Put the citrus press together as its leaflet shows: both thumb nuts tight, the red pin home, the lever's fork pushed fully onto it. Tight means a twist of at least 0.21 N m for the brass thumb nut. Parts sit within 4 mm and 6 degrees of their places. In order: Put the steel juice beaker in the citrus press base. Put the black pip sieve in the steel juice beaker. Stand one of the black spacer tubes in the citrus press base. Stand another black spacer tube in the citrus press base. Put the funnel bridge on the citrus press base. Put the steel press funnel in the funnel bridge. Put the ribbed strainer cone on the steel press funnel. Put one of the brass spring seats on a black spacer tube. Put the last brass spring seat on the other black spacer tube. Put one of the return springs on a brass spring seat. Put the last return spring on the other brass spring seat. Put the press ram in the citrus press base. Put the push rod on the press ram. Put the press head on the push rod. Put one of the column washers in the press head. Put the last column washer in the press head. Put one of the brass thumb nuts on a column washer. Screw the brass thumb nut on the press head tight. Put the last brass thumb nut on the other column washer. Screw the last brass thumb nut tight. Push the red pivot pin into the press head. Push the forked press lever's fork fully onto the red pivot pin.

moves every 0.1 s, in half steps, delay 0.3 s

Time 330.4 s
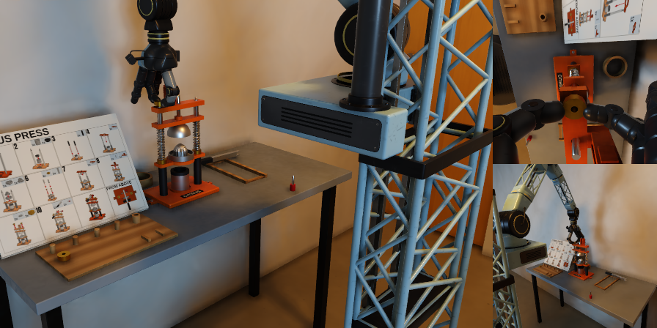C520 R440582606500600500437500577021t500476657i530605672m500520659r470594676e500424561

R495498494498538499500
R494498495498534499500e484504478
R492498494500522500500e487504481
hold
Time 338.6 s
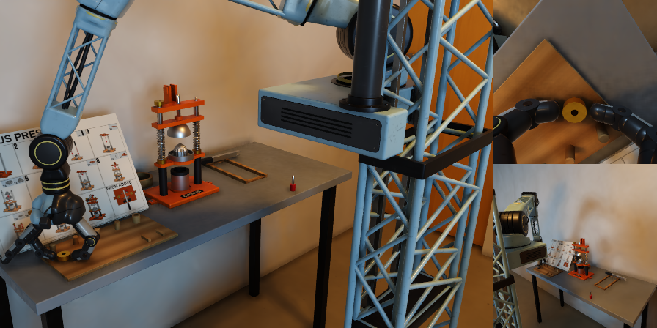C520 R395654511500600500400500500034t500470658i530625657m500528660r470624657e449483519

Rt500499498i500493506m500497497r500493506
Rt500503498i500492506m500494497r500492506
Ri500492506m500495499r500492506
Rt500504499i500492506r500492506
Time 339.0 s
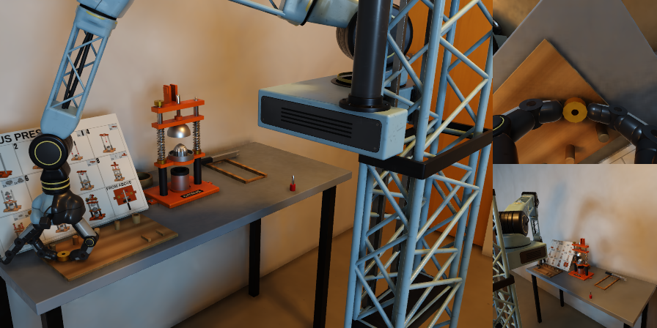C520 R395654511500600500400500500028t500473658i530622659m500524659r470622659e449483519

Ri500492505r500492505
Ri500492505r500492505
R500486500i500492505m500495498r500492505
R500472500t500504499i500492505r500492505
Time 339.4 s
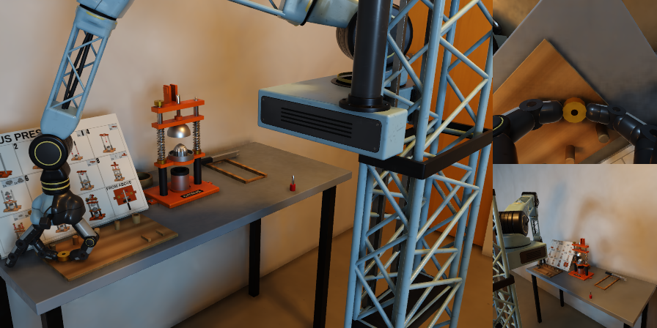C520 R395654511500600500400500500025t500474657i530613666m500522659r470613666e449483519

R502458501i500492505r500492504
R503446500i500492504r500491504
R500422500
R500402500
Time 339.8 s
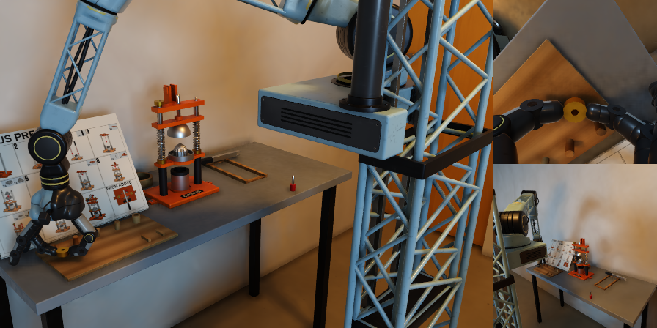C520 R395650511500600500400500500025t500475657i530603672m500523660r470603672e450480519

R500392500i500497501r500498502
R503392500
R501392498
R500390500
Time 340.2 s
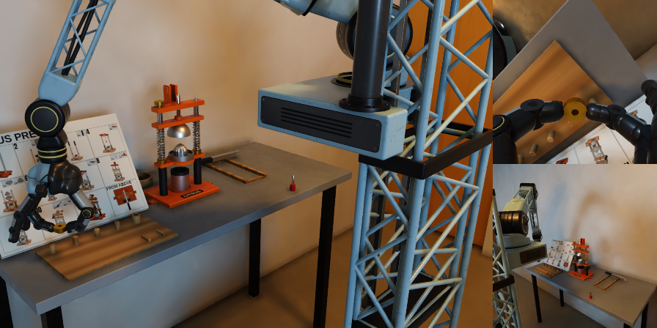C520 R395633511499600500400499500025t500475657i530596676m500523660r470596675e456468520

R500390503
R504392505
R508394513
R512396524500502497500
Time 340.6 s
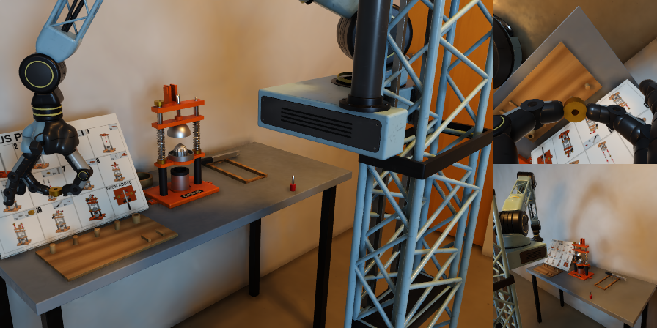C520 R395609511499600500400499500025t500475657i530594676m500523660r470595677e465451521

R520402537500504497500
R528408547501506498500
R535420560500506500500
R540432571498506499500
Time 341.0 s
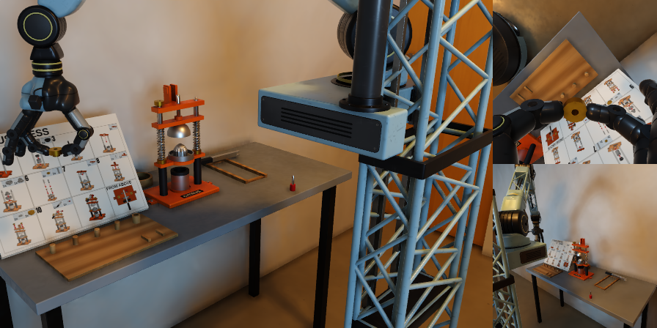C520 R397587514499600500400499501025t500475657i530594676m500523660r470595677e477437524

R545446582500508497500
R548458587501508498500
R551470589501508498500
R554480593501510498500
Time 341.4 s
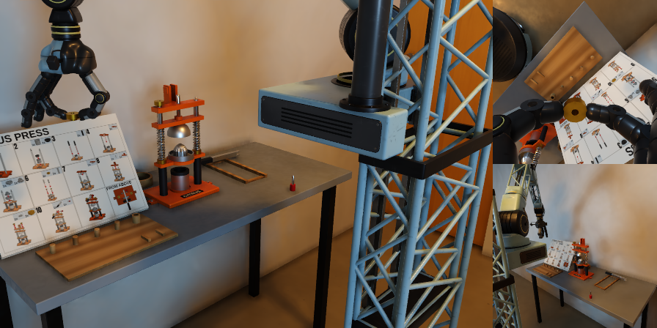C520 R405570528499600500400499505025t500475657i530594676m500523660r470595677e490425530

R552490595500510497500
R552494595498508499500
R554498596500510500500
R554498596501510498500
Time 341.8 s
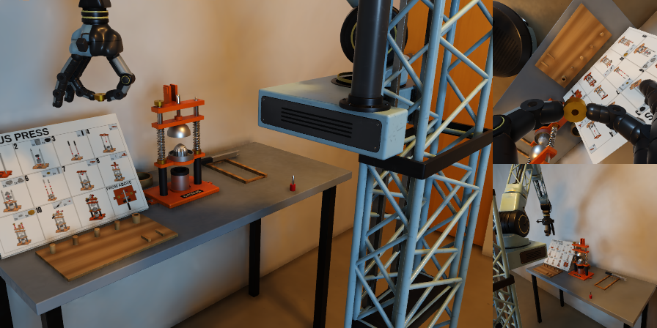C520 R416565547499600500401499512025t500475657i530594676m500523660r470595677e501418537

R554500593501510498500
R552500592501508498500
R555500594501508498500e522494524
R554498596500510500500e521494525
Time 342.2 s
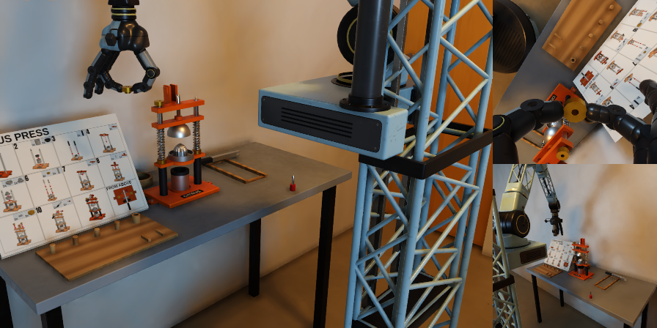C520 R428564568500600500402500519025t500475657i530594676m500523660r470595677e508415544

R554500593500510500500
R554500593501510498500
R554502593501508498500
R552502595503508500500
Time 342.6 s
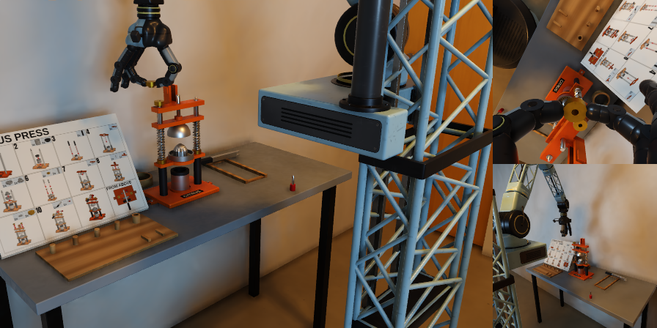C520 R439564588500600499403500526025t500475657i530594676m500523660r470595677e513413551

R554504596503510500500
R555504594500510500500
R554508593500508500500
R550512588500508500500
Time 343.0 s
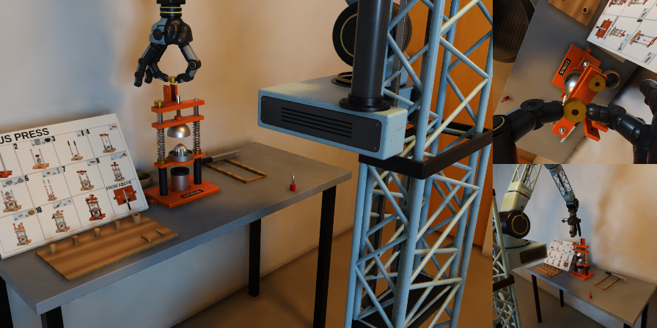C520 R451565608500600500405500532025t500475657i530594676m500523660r470595677e517413558

R534526562501506498500
R518538533503504500500
R506528512
hold
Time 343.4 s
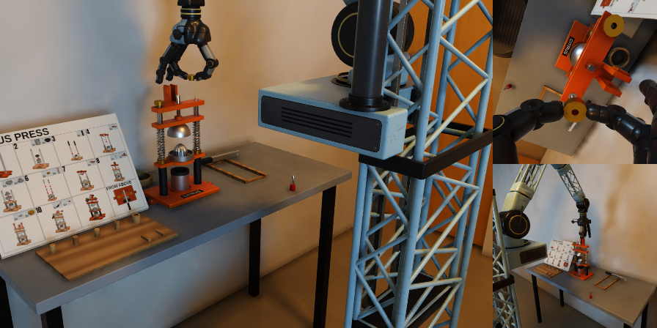C520 R462567627500600499408500538025t500475657i530594676m500523660r470595677e520415567

R501498498500500500500
hold
hold
R499518502
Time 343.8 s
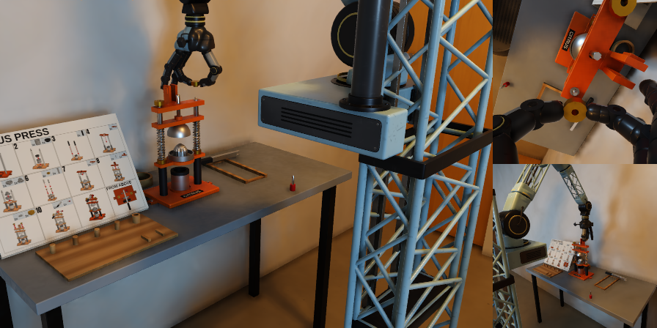C520 R463572630500600500408500539025t500475657i530594676m500523660r470595677e518418571

R500536503
R499540504
R499530502
R500520500
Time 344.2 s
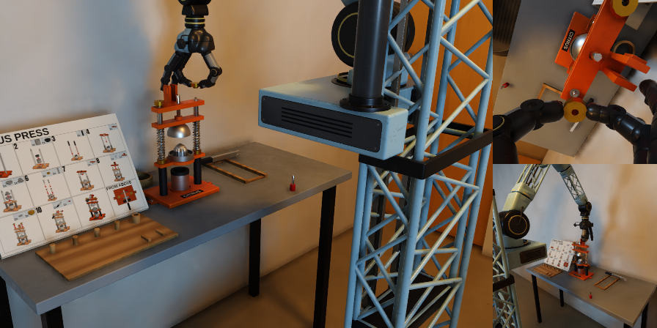C520 R463574629500600500408500539025t500475657i530594676m500523660r470595677e517419572

R500516500
R500510500
hold
hold
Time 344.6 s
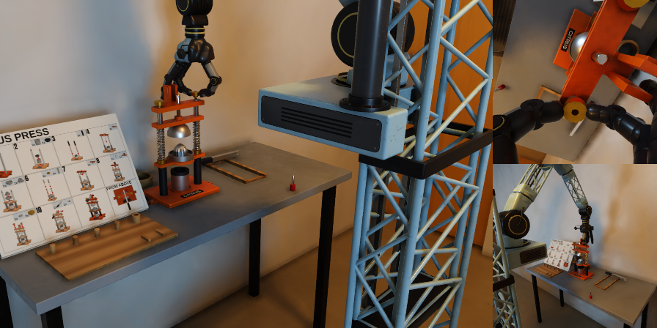C520 R463580630500600500408500539025t500475657i530594676m500523659r470595677e514422575

hold
R500500500500518500500
R501500498500538500500
R500500497500556500500
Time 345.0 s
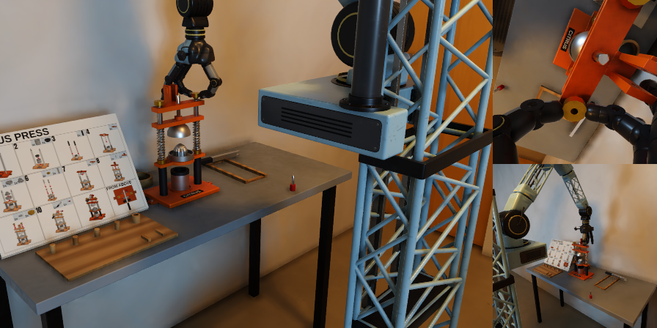C520 R463581630500600500408500539024t500475657i530594676m500521659r470595677e514422576

R501500498500566500500
R500502497499570502500
R500502497499570502500
R498500499500570500500
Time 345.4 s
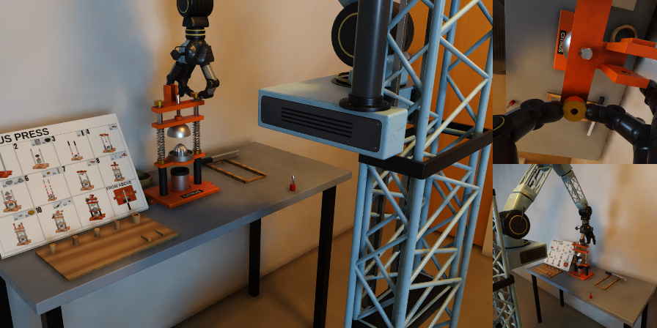C520 R463581630500600500424500565024t500475657i530594676m500522659r470595677e512422574

R498500499500566500500
R498500499500554500500
R500500500498540499500
R498500499498522499500
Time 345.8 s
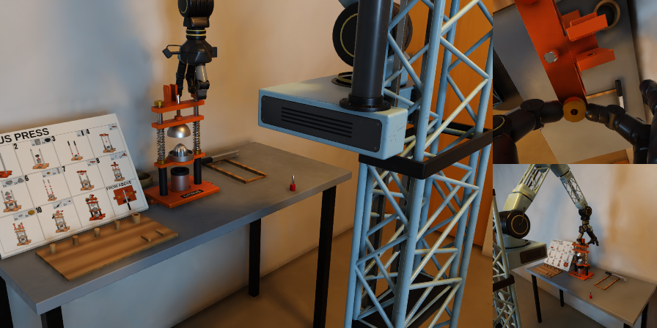C520 R464581630499600500467500594024t500475657i530594676m500522659r470595677e507423569

hold
hold
Rt500503499m500497500
Rt500501500m500499500
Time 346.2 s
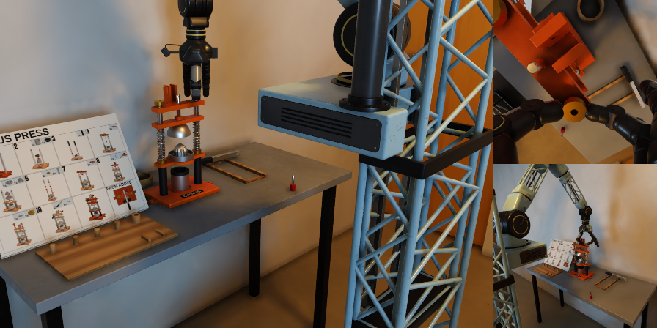C520 R464581629500600500492500600024t500475657i530594676m500522659r470595677e504423566

Rt500499500m500501500
hold
Rt500499500
R500502500t500499500m500501500
Rt500496500m500503500
Rt500495500m500505500
Ri500504498m500504500r500504498
Rt500498500i500515492r500516491
Ri500517491r500518489
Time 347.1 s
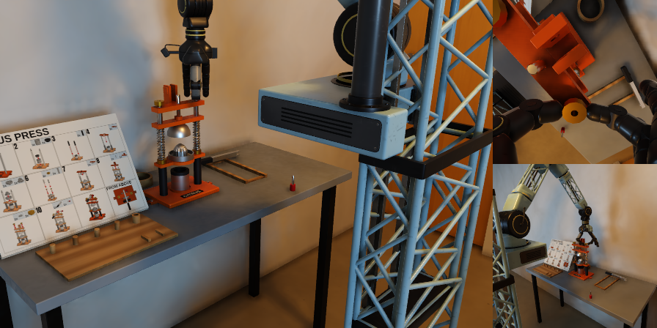C520 R463582629500600500491500600028t500473658i530594676m500524659r470595677e504424566

Ri500521487r500518489
Ri500517488m500501501r500515489
Ri500512491r500512491
Ri500507494
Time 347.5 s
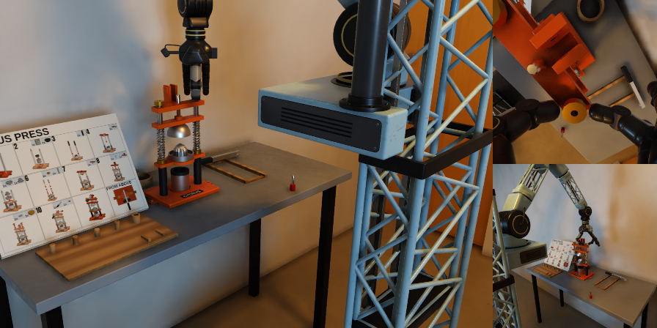C520 R463582629500600500491500600036t500469657i530606670m500528659r470607670e504424566

Rr500504496
hold
R500500500500494500500i500501499r500501499
R499498502500466500500r500503497
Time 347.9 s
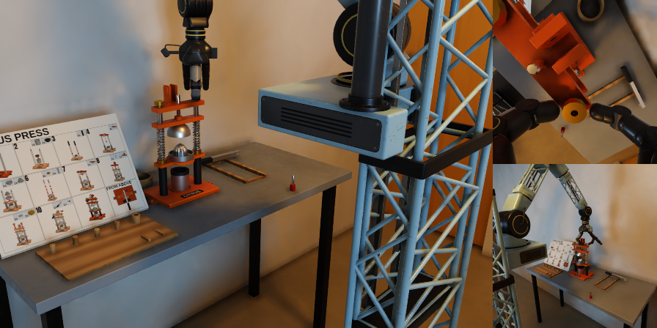C520 R463582629500600500491500600036t500469658i530623659m500529660r470623658e504424566

R498496503502434501500r500503497
R499498502502418501500r500505496
R498498499500422500500r500503497
R491498489500452500500
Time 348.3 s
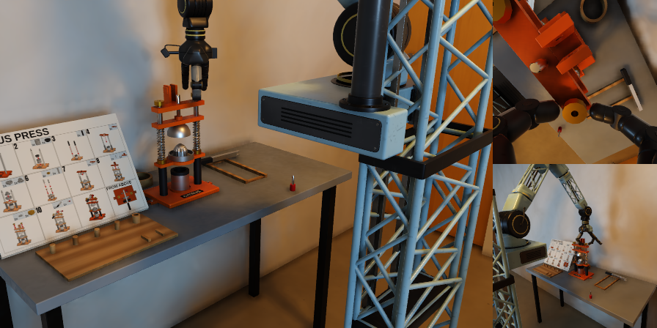C520 R463581629500600500480500598036t500469658i530624657m500529660r470621660e505423567

R486500475500484500500r500504496
R497500466r500503497
R513500468r500503497
R516500492
